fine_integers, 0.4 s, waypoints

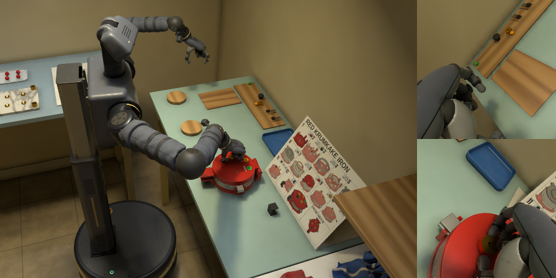R 478 -199 77, -1 -1 -100, 95 30 -1, 17, tips 17 25 107, 17 69 107, 6 44 73, -10 41 62, -22 40 57. L 451 402 185, 0 0 -100, -98 18 0, 42, tips 15 -7 118, 15 -86 120, 7 -43 74, -10 -40 66, -21 -39 59. Base. Camera 67 -1402 1295, 19 73 -66, 98 -22 4
47752,-19901,7661,-18557,-25337,137,1657,1669,2461,10670,1737,6865,10734,633,4370,7250,-974,4065,6179,-2171,3968,5708,45089,40172,18464,-20076,24119,-21,4222,1543,-744,11835,1536,-8585,11972,667,-4346,7406,-968,-4025,6558,-2145,-3934,5923,0,0,0

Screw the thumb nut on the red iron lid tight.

47806,-19981,7681,-11474,-29221,97,1694,1689,2519,10635,1731,6922,10678,632,4367,7428,-972,4064,6443,-2171,3968,5908,45151,40187,18295,-20078,24117,-15,4231,1537,-737,11834,1533,-8589,11968,665,-4381,7321,-973,-4019,6545,-2123,-3934,5895,3,0,-13
